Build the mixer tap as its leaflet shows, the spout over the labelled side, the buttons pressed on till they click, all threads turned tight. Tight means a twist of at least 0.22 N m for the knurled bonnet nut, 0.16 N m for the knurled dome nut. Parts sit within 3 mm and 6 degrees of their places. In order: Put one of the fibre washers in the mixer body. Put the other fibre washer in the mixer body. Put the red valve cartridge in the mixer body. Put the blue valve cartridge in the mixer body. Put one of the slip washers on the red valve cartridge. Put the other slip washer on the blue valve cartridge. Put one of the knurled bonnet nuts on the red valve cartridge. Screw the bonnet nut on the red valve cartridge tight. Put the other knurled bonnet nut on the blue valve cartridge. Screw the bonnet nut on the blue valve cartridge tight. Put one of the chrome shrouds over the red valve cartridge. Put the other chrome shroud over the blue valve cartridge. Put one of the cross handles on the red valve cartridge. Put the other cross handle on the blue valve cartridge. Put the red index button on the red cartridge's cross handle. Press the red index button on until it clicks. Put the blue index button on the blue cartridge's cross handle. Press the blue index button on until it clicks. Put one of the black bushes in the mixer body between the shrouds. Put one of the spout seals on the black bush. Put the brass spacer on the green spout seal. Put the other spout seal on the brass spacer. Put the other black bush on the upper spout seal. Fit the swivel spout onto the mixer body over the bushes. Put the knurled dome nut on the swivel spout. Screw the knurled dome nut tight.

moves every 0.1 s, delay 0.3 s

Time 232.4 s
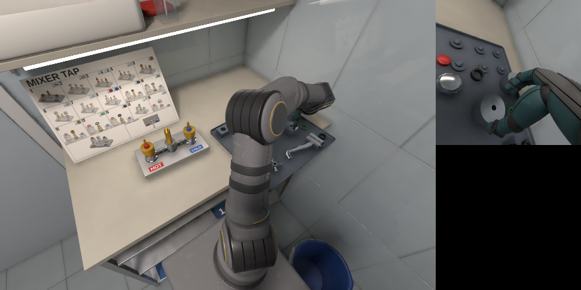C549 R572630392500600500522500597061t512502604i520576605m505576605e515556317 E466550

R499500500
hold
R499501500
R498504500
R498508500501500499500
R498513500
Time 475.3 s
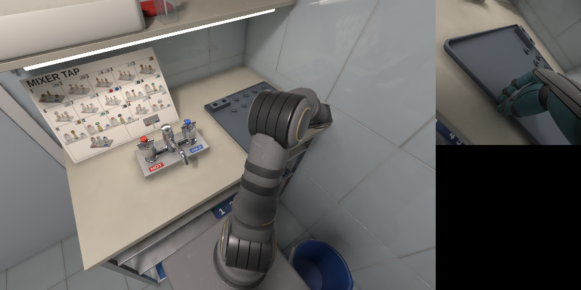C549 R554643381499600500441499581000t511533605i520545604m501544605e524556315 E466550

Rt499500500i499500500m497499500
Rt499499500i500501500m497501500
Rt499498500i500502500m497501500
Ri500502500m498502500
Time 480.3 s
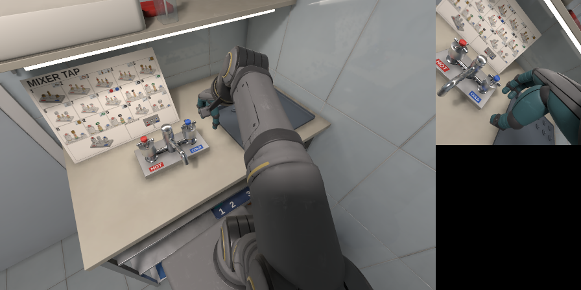C549 R488589351500600500443500582039t513513605i520565606m505565605e516550254 E466550

R434522510500479501500t499500500i500501500m500501500
R435523510500478501500
R436525509500479501500t500499500
R440527509500480501500
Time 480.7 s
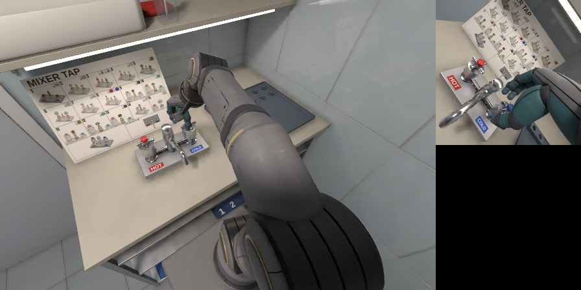C549 R467596354501600500425501566034t513516604i520562605m505563605e516546266 E466550

R445528508500481501500
R456528507500483501500
R467528506500486501500
R481528504500491500500
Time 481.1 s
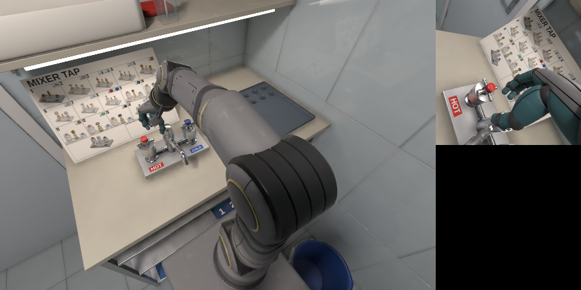C549 R447604356500600500411500546036t513515604i520563605m505564605e511545281 E466550

R490527502
R497524501
R499519500
R501511501
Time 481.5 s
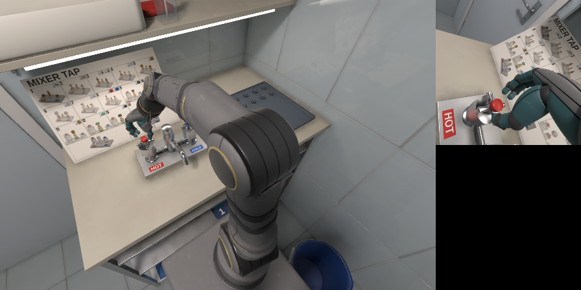C549 R439614358500600500406501535036t513515604i520563605m505564605e507546290 E466550

hold
hold
hold
R500500500
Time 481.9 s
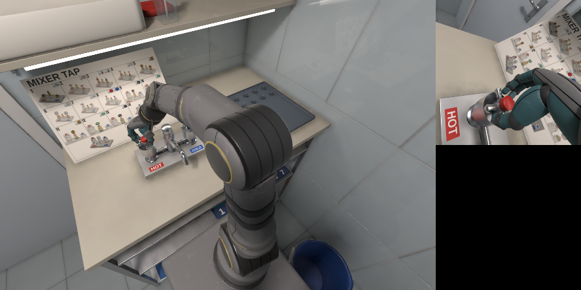C549 R438619358500600500406500534036t513515604i520563605m505564605e507546291 E466550

hold
Rt500503500i500497500m500498500
Rt500505500i500495500m500496500
R500500501i500495500
Rt500504500i500495500m500496500
Rt500503500i500495500m500496500
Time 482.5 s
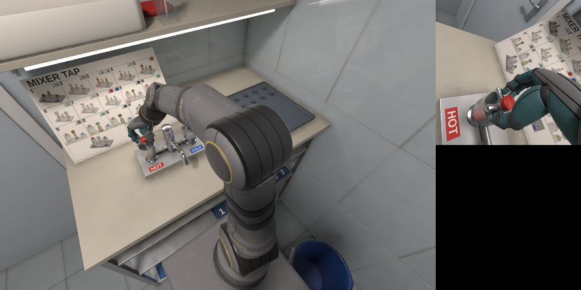C549 R438619358500600500406500534032t513517604i520561605m505562605e507546291 E466550

Rt500503500i500495500m500496500
Rt500502500i500499500m500499500
Rt500506499i499498499m500499499
Rt501510498i499496499m500497499
hold
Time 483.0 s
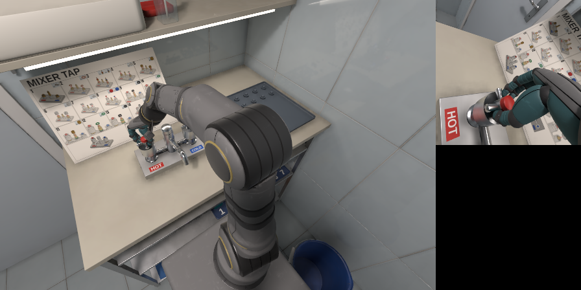C549 R438619358500600500406500534024t513521604i520556605m506559605e506546292 E466550

Rt500510498i500494499m500494499
Rt500510498
R500500500500499500500m499494498
R500500500500494501500
R500500501500490501500
R500500501500490500500
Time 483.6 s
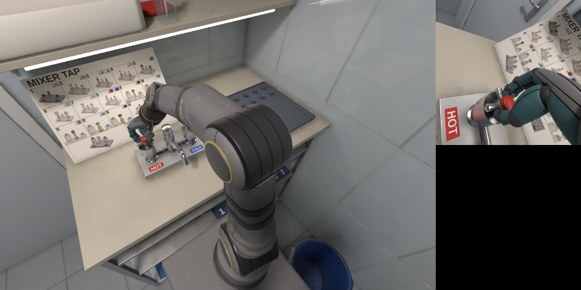C549 R438619358500600500406500534022t513522604i520555605m506558605e506546291 E466550

R500500501500494500500
hold
hold
hold
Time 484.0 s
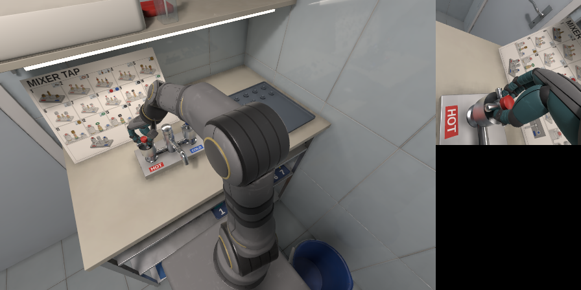C549 R438619358500600500403500525022t513522604i520555605m506557605e506546293 E466550

Rt501508498i500496499m500496499
Rt500503500i500499500m500499500
Rt500499500i500501500m500501500
Rt500499500i500502500m500501500
Rt500498500i500502500m500502500
Rt500498500i500503500m500503500
